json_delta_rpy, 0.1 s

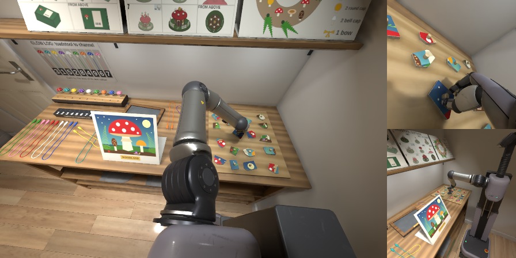R -187 -578 34, 0 0 -100, -67 -75 0, 2, tips 12 28 105, 13 49 106, 5 36 62, -9 34 55. Base. Head -85 52. Camera 55 -77 681, 5 -61 -79, -100 -9 0

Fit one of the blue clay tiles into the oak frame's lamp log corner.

{"arm": {"grip": 0.01, "index": {"index_x": -0.1, "index_y": -1.5, "index_z": 0.5}, "ring": {"ring_x": 0.0, "ring_y": 0.0, "ring_z": -1.4}}}
